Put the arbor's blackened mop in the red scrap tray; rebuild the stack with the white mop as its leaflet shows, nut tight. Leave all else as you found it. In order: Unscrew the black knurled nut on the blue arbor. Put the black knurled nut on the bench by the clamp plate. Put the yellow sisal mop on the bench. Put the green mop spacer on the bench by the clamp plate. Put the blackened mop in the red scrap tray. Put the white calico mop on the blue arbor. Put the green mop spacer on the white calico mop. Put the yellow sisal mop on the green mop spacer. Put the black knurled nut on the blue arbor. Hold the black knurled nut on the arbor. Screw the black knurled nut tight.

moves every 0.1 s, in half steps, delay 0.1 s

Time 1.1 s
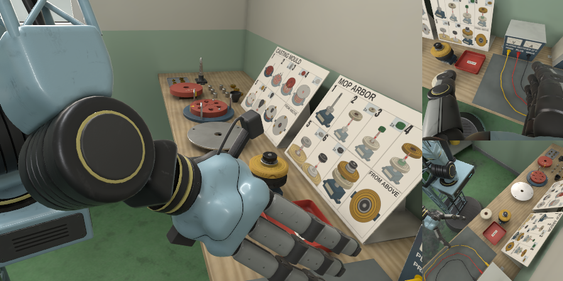C527 R524577335571557542548504412152t500408676i530590678m500590678r470590678e426445356

hold
R500496500
R500488500e500488500
R500478500e500476498
R500466500e502464498
R500458500e500458502
R500446500e495454507
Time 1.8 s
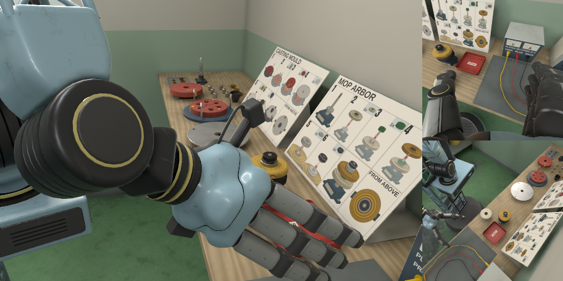C527 R524571335571557542548504412152t500408676i530590678m500590678r470590678e426439356

R500446500e492454509
R500450500e495456505
R500456500e500458500
R500460500e503458496
R500460500e503458496
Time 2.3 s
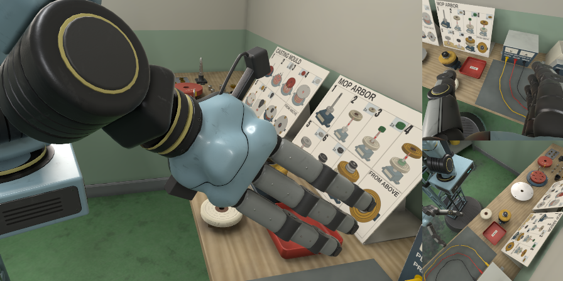C527 R524560335571557542548504412152t500408676i530590678m500590678r470590678e425430358

R500458500e500456500
R500458500e500456500
R500456500e500456500
R500456500e500456500
R500458500e502456498
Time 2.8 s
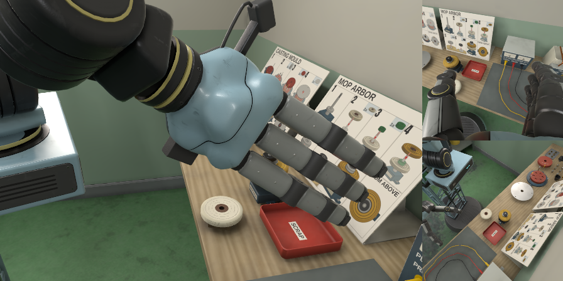C527 R524548335571557542548504412152t500408676i530590678m500590678r470590678e425416357

R500456502e500456500
R500458500e500456498
R500456500e500456500
R500456500e500456500
R500456500e500456500
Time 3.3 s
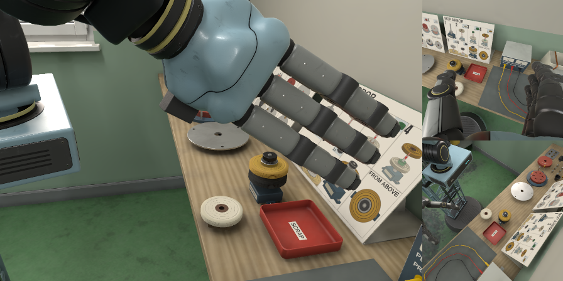C527 R524536335571557542548504412152t500408676i530590678m500590678r470590678e425405357

R500458500e502456498
R500464500e505458493
R500472500e508462489
R500484500e505476493
hold
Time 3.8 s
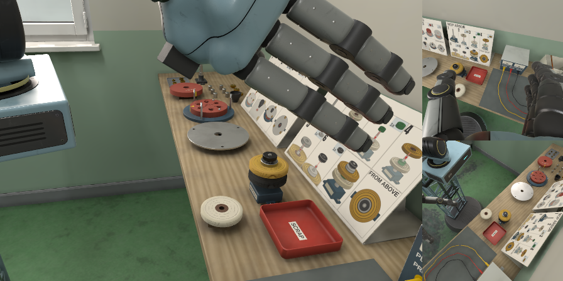C527 R524527335571557542548504412152t500408676i530590678m500590678r470590678e426395356

hold
hold
hold
hold
B496500503
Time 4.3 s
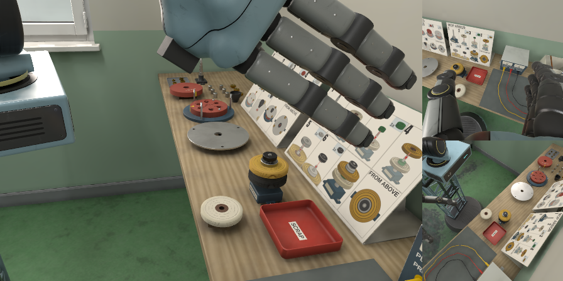C527 R524527335571557542548504412152t500408676i530590678m500590678r470590678e426395356

B485500515
B469499531
R494498499 B456498544
B451498548
B455498544
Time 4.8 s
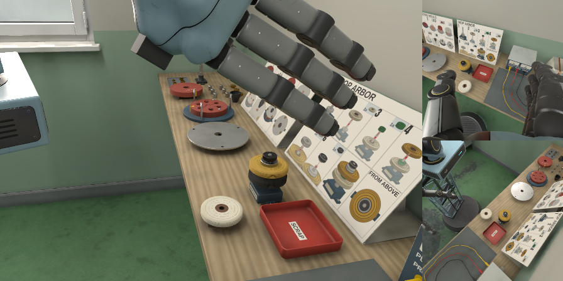C527 R513527341566557549557504418152t500408676i530590678m500590678r470590678e413395351

B466499533
B482500516
R502500501
hold
R502500501
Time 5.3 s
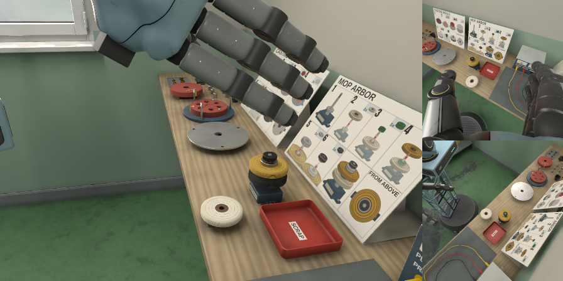C527 R507527344563557553562504422152t500408676i530590678m500590678r470590678e406395347

hold
hold
hold
hold
hold
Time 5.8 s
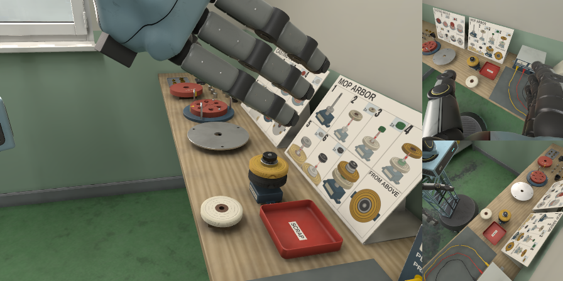C527 R507527344563557553562504422152t500408676i530590678m500590678r470590678e406395347

Ri500502499r500502499
Ri500510495r500510495
Ri500520490r500520490
Ri500523487r500523487
Ri500524484r500524484
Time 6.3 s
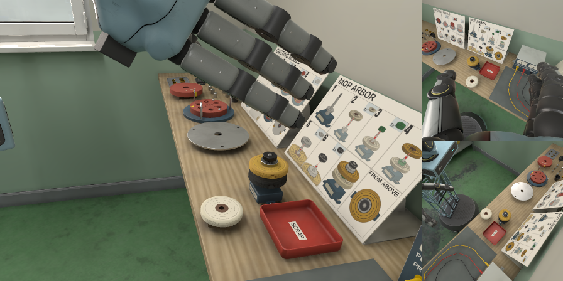C527 R507527344563557553562504422152t500408676i530608670m500590678r470608670e406395347

hold
Ri500510492r500510492
hold
hold
R504506512507500511500t500503500i500501499m500497500r500501499
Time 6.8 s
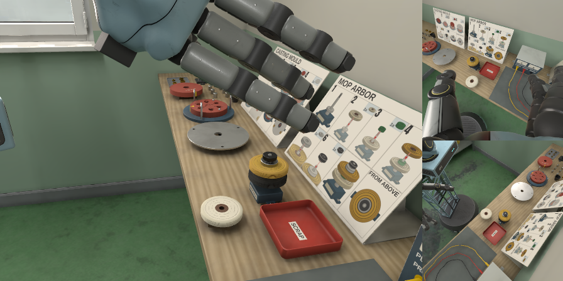C527 R507527344563557553562504422152t500407676i530624658m500590678r470624658e406395347

R508514526513502522500t500507500m500494500
R515526541519504536500t500509500m500491500
R517532553521508548500t500510500m500490500
R519534560519508554500t500510499m500490499
R520536562513506553500t500509499m500489499
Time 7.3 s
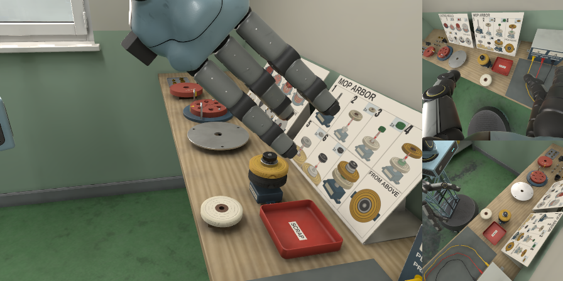C527 R510534355545566560551536422134t500420676i530624657m500577678r470624657e415397346

R522538565507506553500t500507500m500489500
R524540564502510554500t500506500m500489500
R524538564496512552500t500506500m500489500
R522538563491514548500t500507500m500489500
R523536561488516545500t500508500m500489500
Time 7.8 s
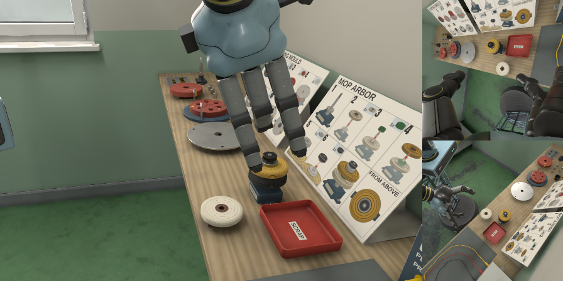C527 R515544371516580558522555419107t500430676i530624657m500560678r470624657e430401348

R525536562485518543500t500509499m500489500
R527538563480520539500t500509500m500488500
R528538563477522534500t500509500m500488500
R529534563475524529500t500509500m500488500
R531530562474524525500t500509500m500489500
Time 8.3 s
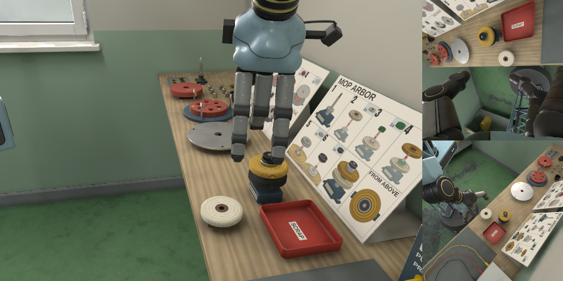C527 R521554387497590543489542410078t500441676i530624657m500543678r470624657e444407360

R531530562472526520500t500509500m500495500
R532530565471526515500t500509500m500496500
R531526568473526511500t500510500e529522568
R532524571475526506500t500512500e525522568
R532524571474528501500t500503500m500498500e517524578
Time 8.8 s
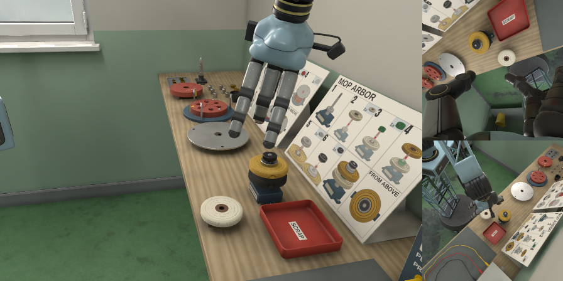C527 R529561401491597524466519408060t500453676i530624657m500536678r470624657e452412374

R530524577475528500500t500509498i500497503m500484496r500497503
R531522581476528496500t500502500i500501500m500499500r500501500
R532538577477536494500t500505500m500503501
R531566573480546491500i500501499m500508502r500501499
R522590557484562492500
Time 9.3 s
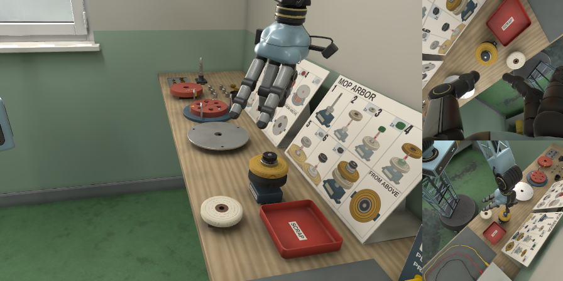C527 R538571422497600504437501422050t500461676i530624658m500534678r470624658e457423403

R511600527491578497500
R502588505497578497500i500502498r500502498
R499566496501562498500e510546563
R499538497501536498500e499530551
R499514502501514498500e497514527
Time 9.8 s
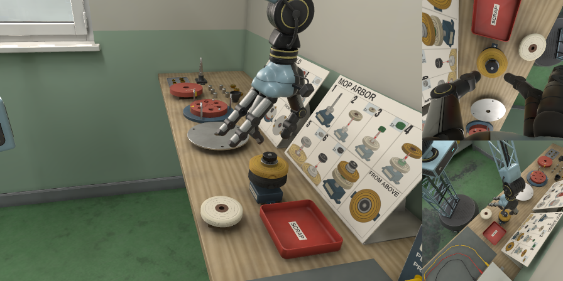C527 R539590426500600500405500467050t500462676i530623659m500535678r470623659e461436421

R501502498
R501498496500500500500
hold
Ri500502498m500499500r500502498
R498506499
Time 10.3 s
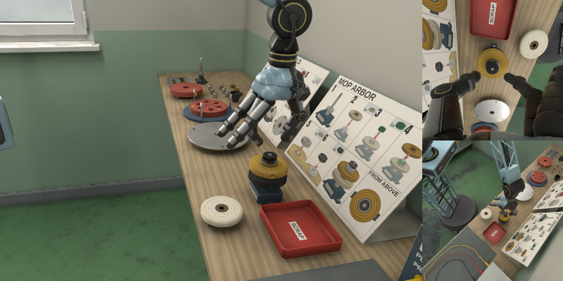C527 R539590426500600500405500469050t500462676i530623659m500535678r470623659e460436422

R499518497t500506499i500501499m500490498r500501499
R500528500t500502500i500502498m500498500r500502498
R502530501t500504499m500494499
R499528502t500500501i500504496m500503501r500504496
R499528502
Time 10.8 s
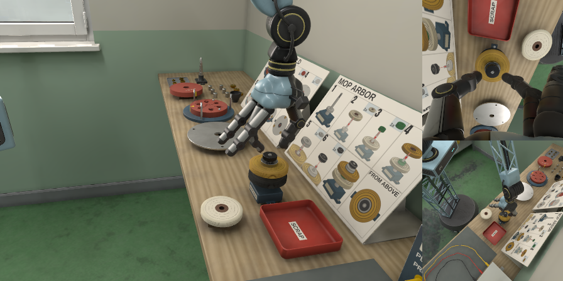C527 R540596426500600500405500469041t500465675i530621660m500529677r470621660e463440423

R499528502
R500528500r500505496
R500518500r500503497
R500508500r500503497
Rr500501499
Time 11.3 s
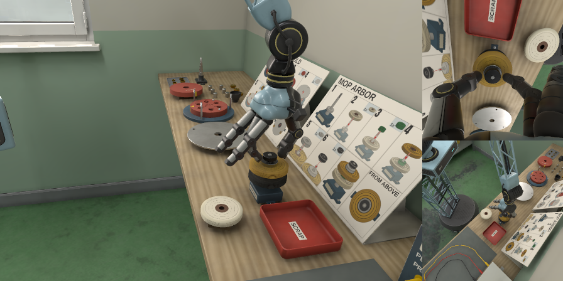C527 R540602426500600500405500469044t500465676i530622660m500532678r470624657e466443424

Rt500502500i500503497m500499500
Rt500505500m500496500
Rt500508500m500492500
Rm500490500
Rt500506500m500495500
Rt500502499m500499499
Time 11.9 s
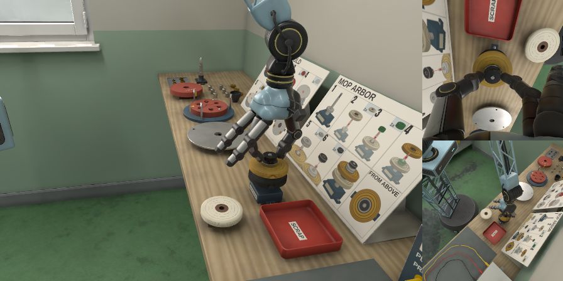C527 R539602426500600500405500469032t500471677i530621661m500526679r470625656e466443424

Rt500513495i500502498m500481493r500496504
Rt500524490i500498501m500465484r500493506
Rt500530486i500495504m500455476r500493506
Rt500529487i500494505m500456477r500492506
Ri500495504r500492506
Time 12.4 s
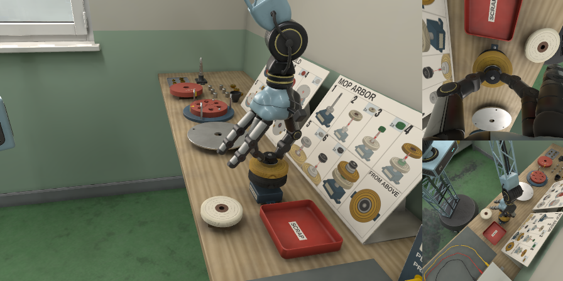C527 R540602426500600500405500468028t500474675i530613667m500525677r470618663e466443424

Ri500496503r500492506
Rr500492505
Ri500498502r500492505
Rr500492505
Rr500492505
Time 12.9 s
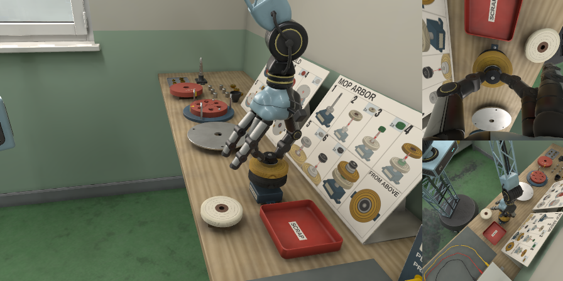C527 R540602426500600500405500468027t500474675i530608670m500525677r470606671e466443424

R500496500i500497502r500493504
Ri500496503r500496502
hold
Ri500499500r500498501
Ri500502498
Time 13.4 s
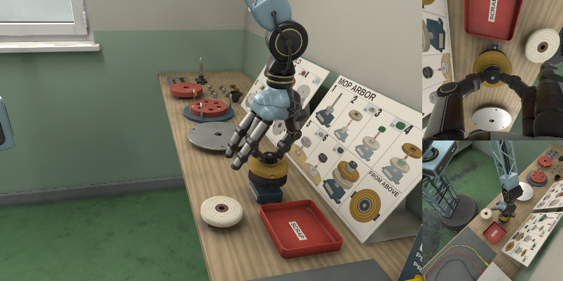C527 R540602426500600500405500468027t500474675i530605672m500525677r470599675e466443424

R500496500501494498500
R500496500501468498500i500497501r500499500
R500496500500440500500i500494503
R501496498500414500500i500493504r500499500
R501496498502396501500i500494503r500497501e523484442
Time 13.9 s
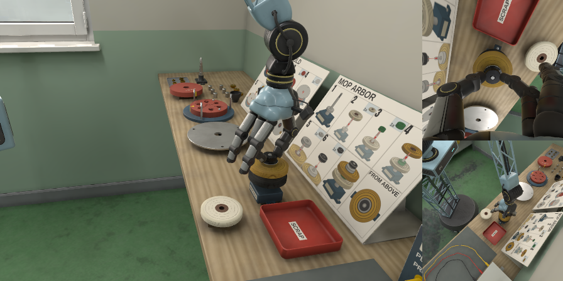C527 R540602426500600500424500435027t500474675i530601674m500524677r470597675e468442420

R499496497503386499500
R501496498503384499500
R501496498500384500500i500497501e523490440
R501496498500384500500
R501496498502384501500
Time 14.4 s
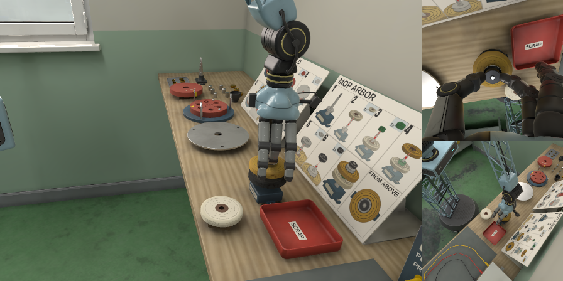C527 R539602426500600499517499401027t500474675i530595676m500524677r470594676e474439405

R501496498502384501500t500527489i500499500m500460480
R501496498502384501500t500521492i500499501m500467485r500499500
R501496498502384501500t500516495m500474490e523502436
R501498498502386501500t500513496i500499500m500479492
R501498498502386501500t500512497m500482494
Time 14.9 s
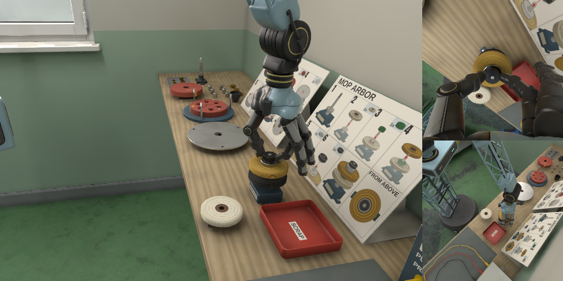C527 R540602426500600500594500465028t500473676i530594677m500524677r470593676e480440391

R501498498502386501500t500510497m500485495r500501500
R499498497502388501500t500509497i500501500m500488496e525512437
R499498497500390500500t500507498m500490497
R499500497499390502500t500506498i500501500m500492497
R499500497499392502500e521522442
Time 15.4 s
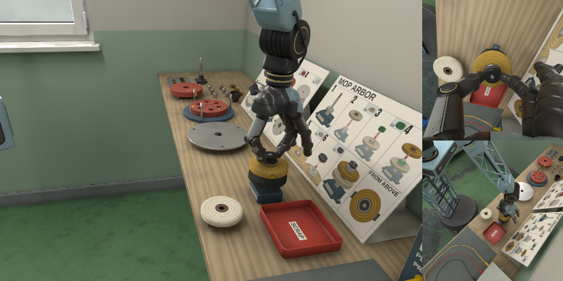C527 R539602426501600500579500561029t500472676i530594677m500525678r470594676e485443377

R501500498499394502500i500501499m500492498r500501499
R499500497500396500500m500491497
R498500499502398501500t500508498m500487496
R499500497499400502500m500486496e520528443
R499500497499400502500r500500501
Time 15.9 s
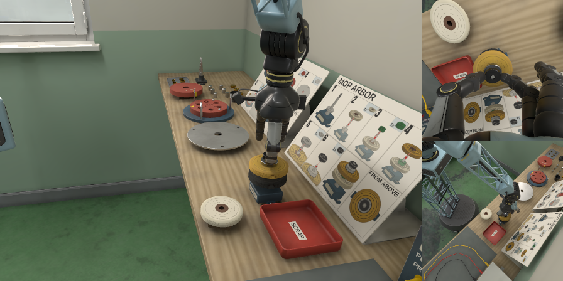C527 R540602426500600500498500600029t500473676i530595676m500526678r470595675e490449363

R499500497500400500500
R499500497500402500500t500506498i500499501m500488496r500499501
R499500497500404500500t500505499m500489497e517534451
R499502497499404502500t500504499m500490497e519542445
R499500497499406502500i500501499m500491497r500501499
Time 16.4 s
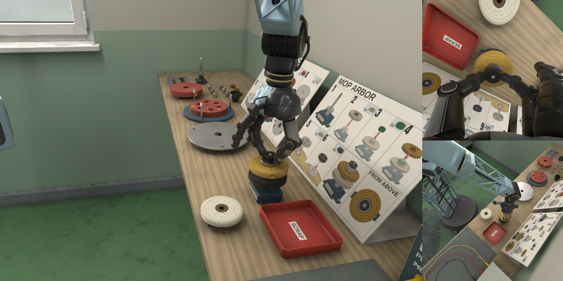C527 R540601426500600500421500561030t500474676i530595676m500526678r470595677e495457350

R499500497500408500500t500503499i500503498r500503498e512536460
R499500497500408500500i500505498m500491497r500505497
R499500496500408500500i500505498r500505498
R499502496500408500500t500504499i500502499m500489497r500503499e510530472
R498502499500410500500i500498501m500487496r500499501
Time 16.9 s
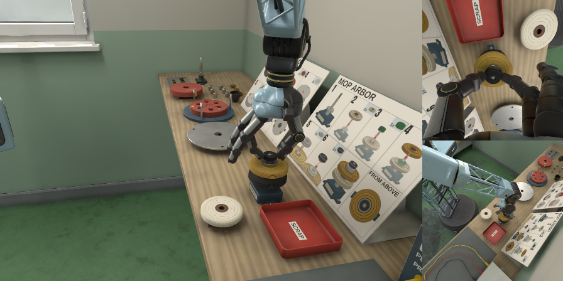C527 R540601426500600500402500483030t500474676i530600674m500527678r470600674e497465341

R499502497500412500500t500505498i500497501m500486496r500496502e511538470
R499502497500416500500i500497502m500488496r500496502e510544465
R499502497499428502500i500497501m500489497r500497501
R501502498499456502500i500498501r500498501e505522485
Rt500508498m500487496
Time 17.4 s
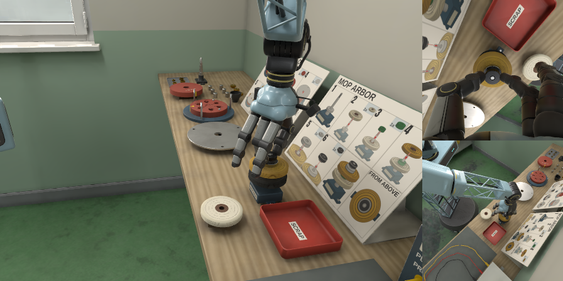C527 R540601426500600500431500427029t500473676i530596676m500525678r470596676e499473335

R498502499500498500500m500486496
Rt500509497m500485495r500499500
Rt500506498m500489496
R497500501500506500500t500502499m500496499
R497498503500514500500t500499500m500501500r500501500
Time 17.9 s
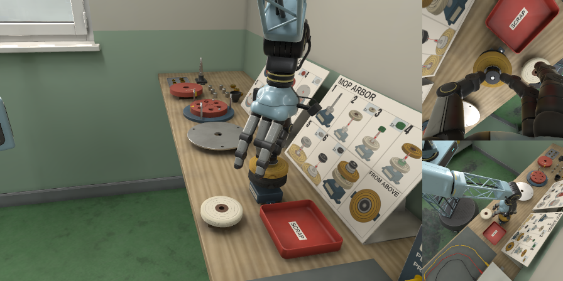C527 R540601426500600501434500425029t500473676i530595676m500525678r470594676e500474334

R497500503500534500500
R497500503500558500500t500499500m500501500e497484514
R497500501500576500500t500499500m500501500
R498500499500584500500t500497500m500503500
R500500500499588502500t500493500i500510495m500507500r500510495e493472525
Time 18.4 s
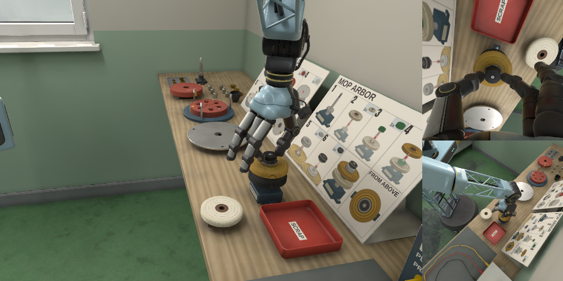C527 R539601426500600501405501469034t500470676i530595676m500528678r470596676e498468339

R500500500499590502500t500493500i500517491r500517491
R500500500500590500500i500517490r500517490e493474525
R500498500498590499500i500516489r500514491
R496500499498590499500i500514490r500509493e485456548
R497500501500592500500i500511492r500510492e474432580
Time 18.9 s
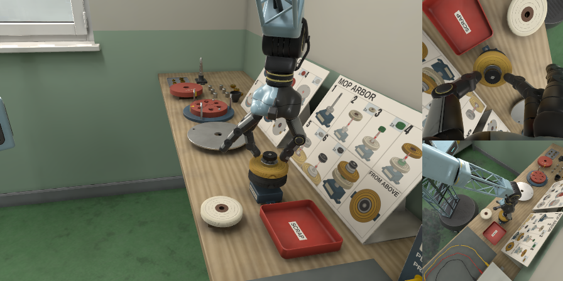C527 R539601426500600500409500540047t500464676i530616664m500534678r470615665e497463344

R499498502500594500500r500508493
R502496501500596500500i500502498
R501498496500598500500i500501499
R501500498500600500500i500503497r500503497
R499498502500602500500r500504496
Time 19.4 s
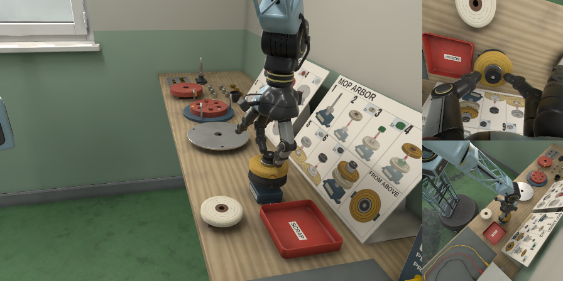C527 R539601426500600500481500598048t500463676i530622659m500535678r470621660e490448363

R499500502500602500500
R501498498500604500500
R498500499500604500500r500503497
R498498499498606499500
R498500499497606501500
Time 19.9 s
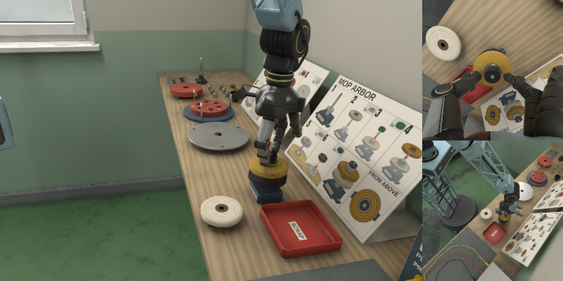C527 R539601426500600500568500573048t500463676i530622659m500535678r470621660e485442377

R502498501500608500500e481488548
R500500500500610500500r500503497
R498500499500610500500
R499500502500612500500
R500500500498614499500r500503497e479492554
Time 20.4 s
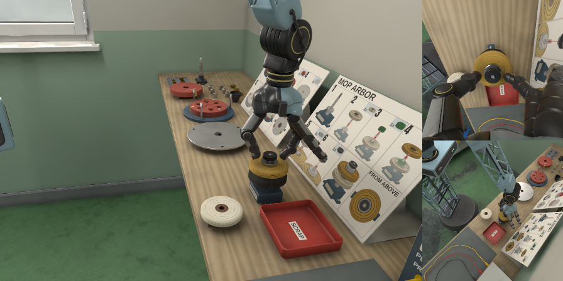C527 R539601426500600501598500482048t500463676i530622659m500535678r470620662e480440390

R501500498498614499500
R500500500498614499500r500503497
R499500502500614500500r500503497
R499500502500616500500r500503497
R500500500498616499500r500503497
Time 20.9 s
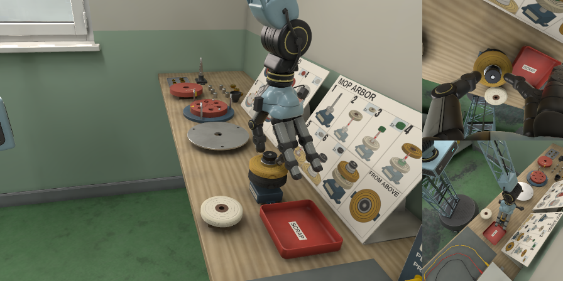C527 R539601426500600501534501406048t500463676i530622659m500535678r470617664e474439404

R500500500498614499500t500502500i500502498m500498500r500508493e476506555
R499500502498612499500m500496499r500508493
R499500497500610500500t500501500m500499500r500508493
R500500500500610500500t500502500m500497500
R500500500498608499500t500501500m500499500
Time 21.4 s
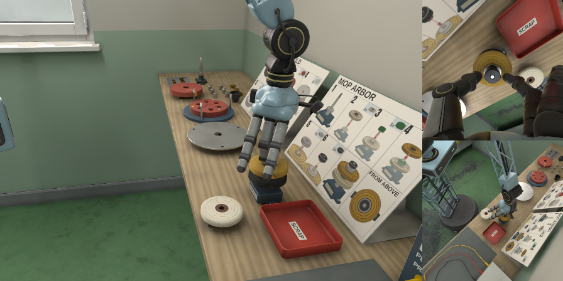C527 R539601426500600501438501422044t500465676i530621660m500532678r470621660e468441418

R500500500497600501500t500504500m500496500
R500500500499586502500t500507500m500493500e484512539
R503500499500554500500t500510500m500490500
R501500498t500502500m500497500
Rt500503499i500501499m500494498r500501499
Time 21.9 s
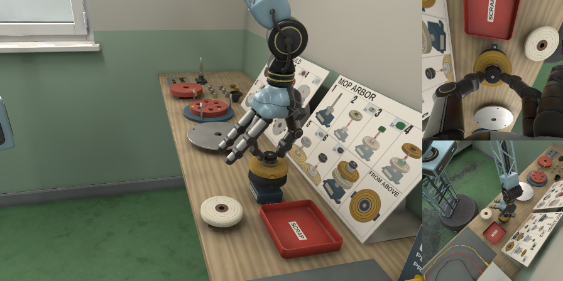C527 R540601426500600501404500472031t500472676i530621660m500526679r470621660e464444426

Rt500506498i500497502m500488496r500497502
R500500500500500500500t500509497i500493505m500486495r500493505
Ri500493506r500493506
R500500500500488500500t500509497i500495503m500486495r500495503
R500500500500462500500i500498501m500486496r500498501
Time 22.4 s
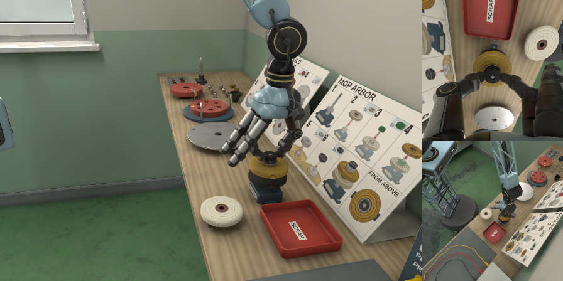C527 R539601426500600500405500470029t500473675i530611668m500525677r470611668e464444426

R500498500500432500500i500497502r500497502
R500498500500408500500i500493504r500493504
R500498500500394500500
R500498500501390498500e523484440
R500500500502390501500i500495502r500496502
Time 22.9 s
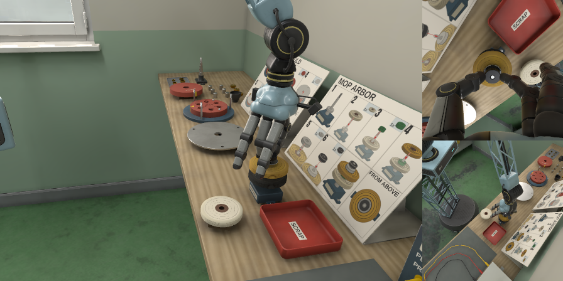C527 R540601426500600500447500415029t500473675i530603673m500525678r470603673e468441419

R500498500502388501500i500495502r500496502
R500498500502386501500
R498500499502384501500i500495502r500496502
R498500499502384501500
R500500500500384500500e524498438
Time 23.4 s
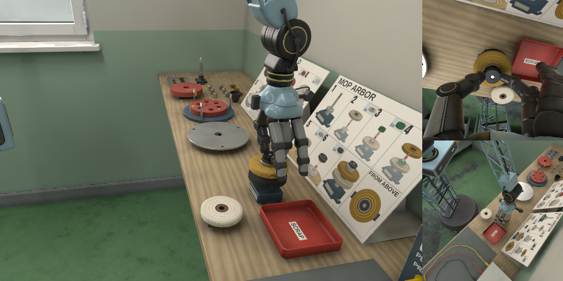C527 R540601426500600500554500416029t500473675i530596676m500525678r470598675e475439402

R498500499500384500500
R498500499502384501500
R498500499502386501500
R500500500502388501500
R500500500499390502500
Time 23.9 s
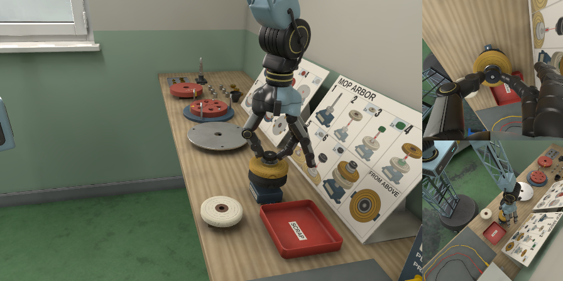C527 R539601426501600500600499504029t500473675i530595676m500525678r470597676e481440388

R500500500499390502500
R500500500502390501500e524514438
R498500499502392501500
R499500497500394500500
R500500500500394500500
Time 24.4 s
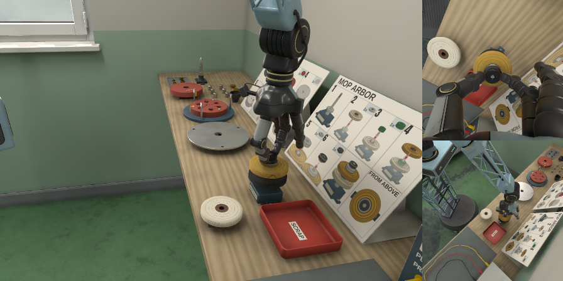C527 R539601426501600500552500585029t500473675i530595676m500525678r470597676e486443374

R500500500499394502500e521526442
R500500500499396502500
R500500500500398500500
R500500500500400500500
R500500500500402500500e517528451
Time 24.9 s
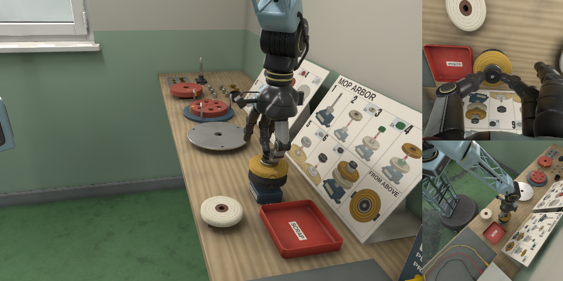C527 R539601426500600500462500593029t500473675i530595676m500525678r470597676e491449361

R500500500500404500500
R500500500500406500500
R500500500499406502500e518540449
R500500500499406502500
R500500500502408501500e516540455
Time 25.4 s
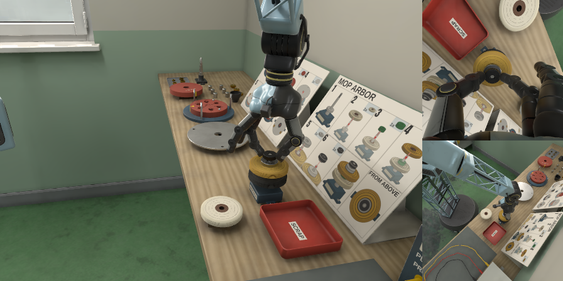C527 R539601426500600500405500532029t500473675i530595676m500525678r470597676e495458349

R500500500500408500500
R499500502500410500500
R500500500500410500500e509530469
R499500502500412500500e512540462
R500500500500418500500e511544462
